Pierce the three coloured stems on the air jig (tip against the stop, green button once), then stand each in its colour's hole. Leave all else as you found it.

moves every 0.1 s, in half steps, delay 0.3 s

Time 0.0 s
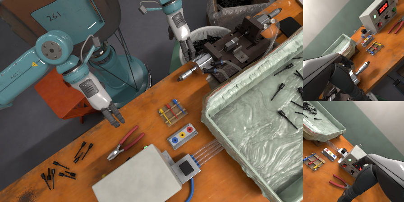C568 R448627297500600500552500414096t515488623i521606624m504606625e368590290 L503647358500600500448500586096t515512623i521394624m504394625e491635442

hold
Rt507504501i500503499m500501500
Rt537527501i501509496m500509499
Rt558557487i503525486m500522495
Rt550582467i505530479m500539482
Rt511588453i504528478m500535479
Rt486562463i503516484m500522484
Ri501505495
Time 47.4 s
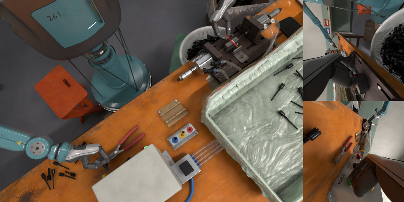C568 R431665252546559434584496554000t521544580i517548625m506544574e332601293 L551668383538573443585496552005t516464625i522443626m504445625e502613463

Lt500497499i500502499m500501500
L502500497t500501500i500499500m500499500
Lt500501500i500499500m500498500
Lt500502500i500498500m500498500
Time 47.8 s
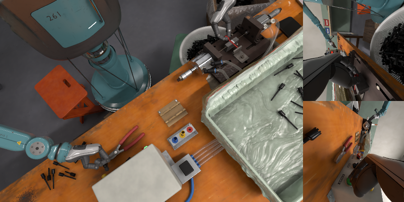C568 R431665252546559434584496554000t521544580i517548625m506544574e332601293 L552668382538573443585496552005t516464624i522443626m504445625e502614462

Lt500502500i500498500m500497500
Lt500505500i500495500m500493500
Lt499508500i500492500m500490500
hold
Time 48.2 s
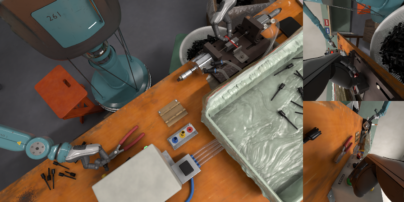C568 R431665252546559434584496554000t521544580i517548625m506544574e332601293 L552668382538573443585496552010t516467625i522440626m504443625e503614462

hold
Lt500501500i499499500
hold
hold
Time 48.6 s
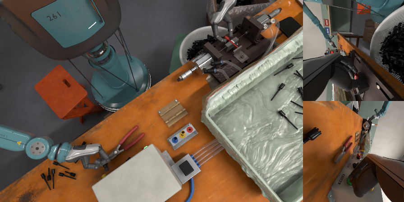C568 R431665252546559434584496554000t521544580i517548625m506544574e332601293 L552668382538573443585496552026t515474625i522433626m504433625e503614462

hold
R504500493
R509500486
R511500483
R510500485
R510500488
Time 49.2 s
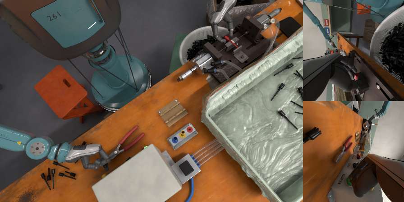C568 R432665251546559434584496554000t521544580i517548625m506544574e333601292 L552668382538573443585496552027t515474625i521432626m504432625e503614462

R508500488
R508500488i500499500
R506500487
R504500490i500501500
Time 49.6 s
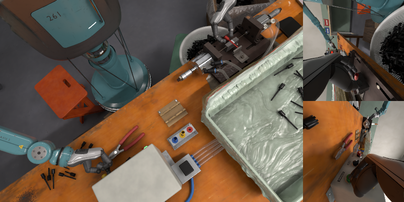C568 R434665248546559434584496554000t521544580i517547624m506544574e336601292 L552668382538573443585496552027t515474625i521432626m504432625e503614462

hold
hold
R494500501 L498500499505498503500
R488500511 L498500499512494508500t500496500i500505500m500503500
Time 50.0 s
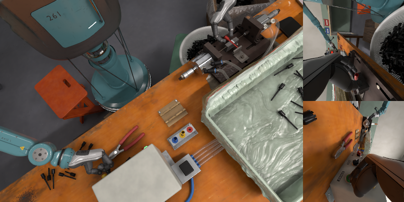C568 R435665248546560434584495555000t521544580i518545624m506544574e337601292 L552668382538573443585496552027t515474625i521432626m504432625e503614462

R483500520i499503501 L498498499515494510500t500494500i500507500m500505500
R483500523 L501498498514494509500t500494500i500507500m500505500
R489500517i500502501 L500500500508496505500t500495500i500507500m500505500
Lt500495500i500507500m500505500
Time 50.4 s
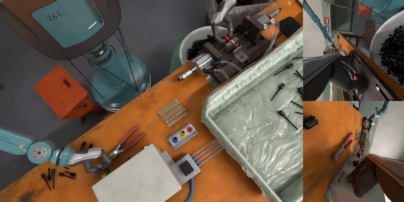C568 R433665250546559434584496554000t521544580i518546624m506544574e334601292 L552668382537578449584496554021t515471625i521436626m504435625e504611462

Lt500495500i500507499m500505500
Lt500499500m500505500
Li500502499m500505500
Lm500506500
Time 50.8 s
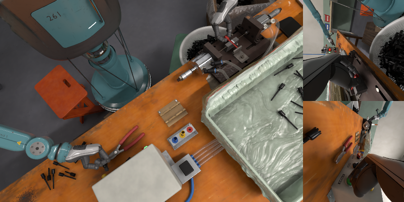C568 R431665252546559434584496554000t521544580i518548624m506544574e332601293 L552669382536581453583496556009t515467625i521443626m504441625e506610461

Lt500495498i500503499m500501499
Lt501489497i500506498m500501498
Lt501484495i499509497m500502498
Lt501482495i499511496m500505498
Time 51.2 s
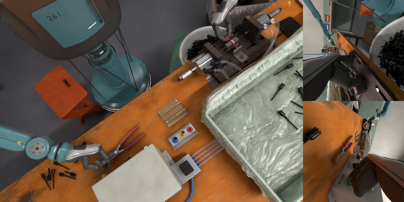C568 R431665252546559434584496554000t521544580i518548625m506544574e332601293 L552669382536581453583496556008t515468625i521444626m504445626e506610461

Lt501484495i499512496
hold
Li499512495
hold
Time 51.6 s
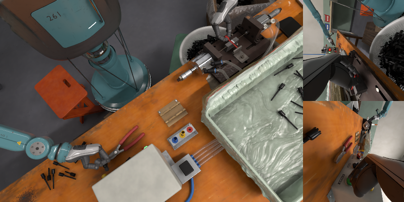C568 R431665252546559434584496554000t521544580i518548625m506544574e332601293 L552669382536581453583496556006t515465625i521444626m503444625e506610461

hold
L499498502
L497494505
L497482505
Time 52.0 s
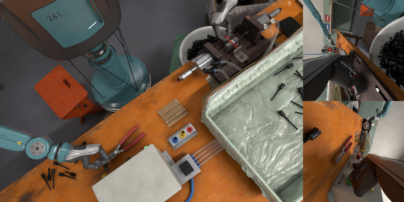C568 R431665252546559434584496554000t521544580i518548625m506544574e332601293 L552669382536581453583496556006t515465625i521445626m503444625e506610461

L496466502501500503500
L492444490499494509500e510472511
L487426475498486518500e512464510
L475414453500476531500e519462503
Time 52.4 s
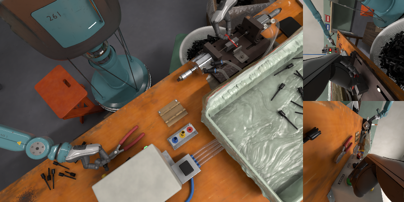C568 R431665252546559434584496554000t521544580i518548625m506544574e332601293 L551665383535581453583497556006t515465625i521445626m503444625e506608463

L464412434499466542500e526460493
L453434418504458550500
L445458411508454550500
L442474409512452548500
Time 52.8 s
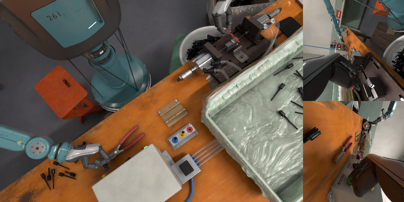C568 R431665252546559434584496554000t521544580i518548625m506544574e332601293 L546648374525587458571513569006t515465625i521445626m503444625e510600464

L444478412514450545500e530480457
L448480417513450539500e519512455
L451484421513448532500e512534451
L452488422511444528500e502556444
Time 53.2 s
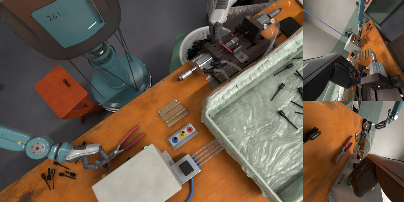C568 R431665252546559434584496554000t521544580i518548625m506544574e332601293 L533641356506596472536524590006t515465625i521445626m503444625e517591456

L454490423508438524500e491576435
L456494424506432520500e484584424
L458498424501424517500e474590410
L463502424493416515500
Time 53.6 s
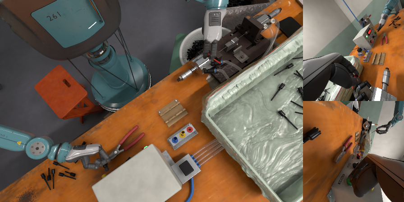C568 R431665252546559434584496554000t521544580i518548625m506544574e332601293 L522638340495598480493519598006t515465625i521445626m503444625e518603444

L465508428485412512500
L467514432479410510500
L468518435472408511500
L470522436465410511500t503485495m501506497
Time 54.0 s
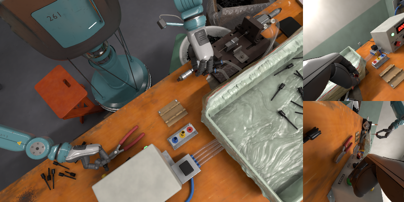C568 R431665252546559434584496554000t521544580i518548625m506544574e332601293 L514639324496596474438518576006t515465625i521445626m503444625e509622424

L469526437459412512500e390550409
L469528437455416514500e401526413
L471528434453422518500e405508414
L479532432454434516500e413496421
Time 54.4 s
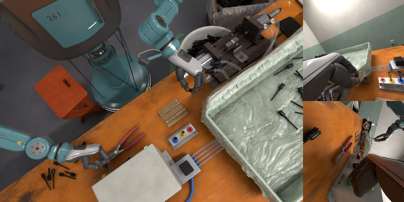C568 R431665252546559434584496554000t521544580i518548625m506544574e332601293 L508642309512588453404522517006t515466625i521445626m504445625e488636402

L494536432460454510500e439488435
L507536440471472505500
R500500500 L516530456481488500500
L514520471489496498500e506486483
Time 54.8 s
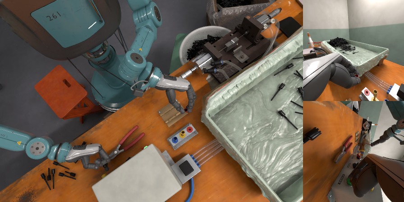C568 R431665252546559434584496554000t521544580i518548625m506544574e332601293 L504648294529572437406508466005t515466625i521445626m504445625e471636386

L509510486
hold
Lm500504498
hold
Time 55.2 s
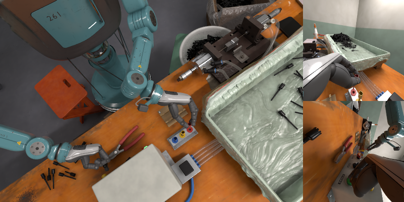C568 R431665252546559434584496554000t521544580i518548625m506544574e332601293 L507652287534565432409505460005t515466625i521445626m504445625e470633381

L502502501498500503500
L505510503497500512500
L505516503496500517500
L503514502
L500512500
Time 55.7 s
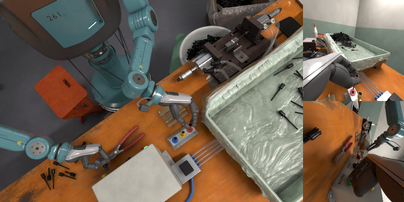C568 R431665252546559434584496554000t521544580i518548625m506544574e332601293 L507653287531566431408501460005t515466625i521445626m504445625e470633381

L500512500
L500512500
hold
hold
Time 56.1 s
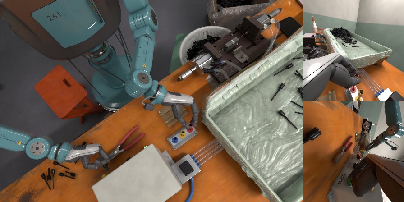C568 R431665252546559434584496554000t521544580i518548625m506544574e332601293 L507656287528566431409496460005t515466625i521445626m504445625e470634382

hold
L500508500
L500516500
L500520500
L500520500
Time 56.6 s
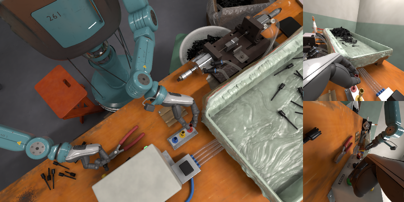C568 R431665252546559434584496554000t521544580i518548625m506544574e332601293 L507657287528566431409496460005t515466625i521445626m504445625e470634382

L500516500t501484495i499512495m501503499
L500510500t501488497i499509497
L500506500t500496499i500503499m500501500
Lt500501500i500499500m499500500
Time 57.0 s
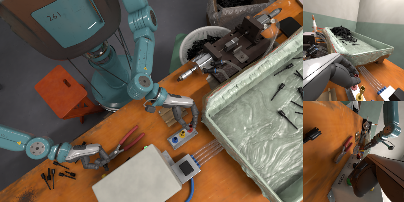C568 R431665252546559434584496554000t521544580i518548625m506544574e332601293 L507661287528566431409496460005t515466625i521445626m504445625e469634382

Lt500501500i500499500m499499500
Lt500502500i500498500m500498500
Lt500502500i500498500m500497500
Lt500505499i500493499m500493499
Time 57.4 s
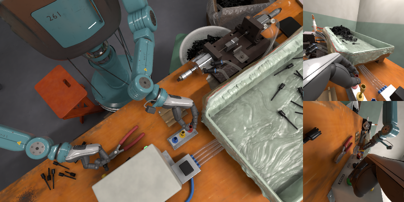C568 R431665252546559434584496554000t521544580i518548625m506544574e332601293 L507662287528566431409496460009t515468625i521443626m503444625e469634382

Li500493499m500492500
Lt500502500
hold
Lt500499500
hold
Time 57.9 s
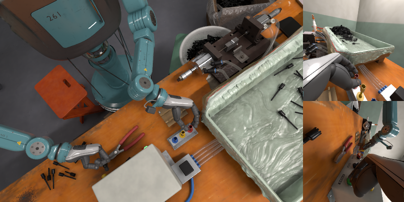C568 R431665252546559434584496554000t521544580i518548625m506544574e332601293 L507662287528566431409496460020t515472624i521437625m503437625e469635382

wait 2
R492492509 L498478503m501500500
R482486517 L494456510
R476482523 L481450530e512510522
R476482523 L468458551t500503500i500497500m500497500e521516537
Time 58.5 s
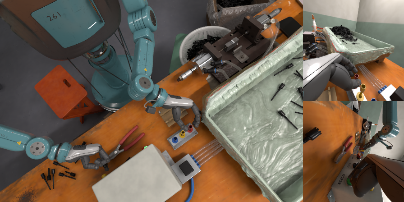C568 R431664253546559434584496554000t521544580i518548625m506544574e331600293 L507660287528566431409496460021t515471624i521435625m504435625e469635383

R479480522 L459468561t500508500i500493500m500492500e515520543
R479480522 L460476560e502520542
R479484522 L466484550e496518533
R482486517 L476488534
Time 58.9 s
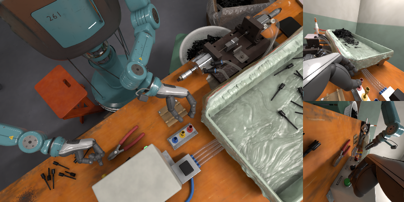C568 R426660257546559434584496554000t521544580i518548625m506544574e324597293 L501651296528566430408496460026t515474624i521432625m504432625e472638389

R489492510 L488494519
hold
hold
hold
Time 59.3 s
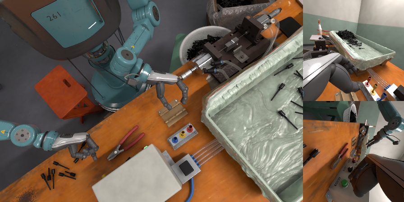C568 R422657261546559434584496554000t521544580i518548625m506544574e320594294 L496648304528566431408496460036t515479624i521428625m504427625e471640394

hold
hold
hold
hold
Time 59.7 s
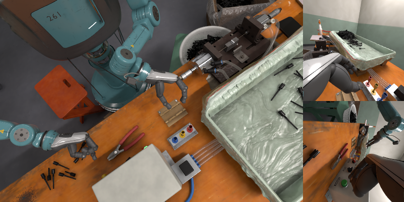C568 R422657261546559434584496554000t521544580i518548625m506544574e320594294 L496648304528566431409497460036t515479624i521428625m504427625e471640394

hold
hold
hold
hold
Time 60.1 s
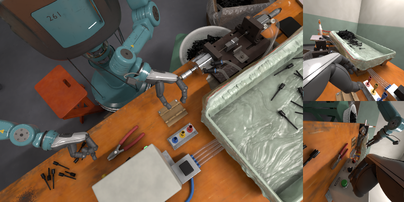C568 R422658261546559434584496554000t521544580i518548625m506544574e320594294 L496648304528566431409496460036t515479624i521428625m504427625e471640394

done
